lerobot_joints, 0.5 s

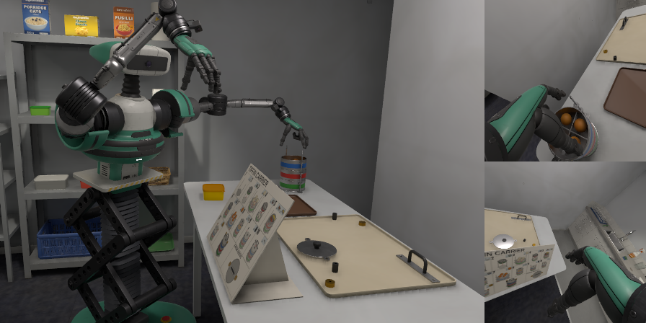R joints 113 33 -52 92 71 -115 49, 494 -136 1275, 0 0 -100, 100 0 0, 96, tips 15 -12 123, 21 106 124, 4 106 125, -13 107 122, -28 104 102. L joints 63 99 -62 43 132 -69 -45, 318 775 982, 4 -17 -98, -97 -23 0, 96, tips 15 12 123, 24 -105 124, 6 -106 125, -10 -40 66, -21 -39 59. Torso joints 231. Base. Camera 1206 -971 1312, -55 81 -21, 82 57 3
{"right_j1.pos": 113.3, "right_j2.pos": 32.9, "right_j3.pos": -52.0, "right_j4.pos": 92.3, "right_j5.pos": 71.0, "right_j6.pos": -115.3, "right_j7.pos": 49.0, "right_grip.pos": 100, "right_thumb_x.pos": 15.0, "right_thumb_y.pos": -12.0, "right_thumb_z.pos": 123.1, "right_index_x.pos": 21.1, "right_index_y.pos": 105.6, "right_index_z.pos": 124.2, "right_middle_x.pos": 4.0, "right_middle_y.pos": 106.3, "right_middle_z.pos": 125.3, "right_ring_x.pos": -12.5, "right_ring_y.pos": 106.7, "right_ring_z.pos": 121.6, "right_little_x.pos": -28.1, "right_little_y.pos": 104.4, "right_little_z.pos": 102.2, "left_j1.pos": 62.5, "left_j2.pos": 99.0, "left_j3.pos": -61.9, "left_j4.pos": 42.6, "left_j5.pos": 131.8, "left_j6.pos": -68.7, "left_j7.pos": -45.2, "left_grip.pos": 100, "left_thumb_x.pos": 14.7, "left_thumb_y.pos": 12.2, "left_thumb_z.pos": 122.7, "left_index_x.pos": 23.6, "left_index_y.pos": -105.5, "left_index_z.pos": 124.4, "left_middle_x.pos": 6.1, "left_middle_y.pos": -105.7, "left_middle_z.pos": 125.2, "left_ring_x.pos": -10.1, "left_ring_y.pos": -40.1, "left_ring_z.pos": 65.8, "left_little_x.pos": -21.1, "left_little_y.pos": -39.0, "left_little_z.pos": 59.3, "t1.pos": 231.2, "forward.pos": 0.0, "left.pos": 0.0, "turn_left.pos": 0.0}

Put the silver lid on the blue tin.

{"right_j1.pos": 113.3, "right_j2.pos": 32.9, "right_j3.pos": -52.0, "right_j4.pos": 92.3, "right_j5.pos": 71.0, "right_j6.pos": -115.2, "right_j7.pos": 49.0, "right_grip.pos": 100, "right_thumb_x.pos": 14.9, "right_thumb_y.pos": -12.0, "right_thumb_z.pos": 123.1, "right_index_x.pos": 21.1, "right_index_y.pos": 105.6, "right_index_z.pos": 124.3, "right_middle_x.pos": 3.9, "right_middle_y.pos": 106.3, "right_middle_z.pos": 125.3, "right_ring_x.pos": -12.6, "right_ring_y.pos": 106.7, "right_ring_z.pos": 121.6, "right_little_x.pos": -28.2, "right_little_y.pos": 104.3, "right_little_z.pos": 102.2, "left_j1.pos": 61.9, "left_j2.pos": 104.8, "left_j3.pos": -62.2, "left_j4.pos": 58.5, "left_j5.pos": 130.6, "left_j6.pos": -62.3, "left_j7.pos": -35.4, "left_grip.pos": 100, "left_thumb_x.pos": 14.7, "left_thumb_y.pos": 12.6, "left_thumb_z.pos": 123.4, "left_index_x.pos": 23.4, "left_index_y.pos": -105.4, "left_index_z.pos": 124.4, "left_middle_x.pos": 6.2, "left_middle_y.pos": -106.0, "left_middle_z.pos": 125.2, "left_ring_x.pos": -10.2, "left_ring_y.pos": -40.3, "left_ring_z.pos": 65.5, "left_little_x.pos": -21.4, "left_little_y.pos": -39.3, "left_little_z.pos": 58.9, "t1.pos": 231.2, "forward.pos": 0.0, "left.pos": 0.0, "turn_left.pos": 0.0}
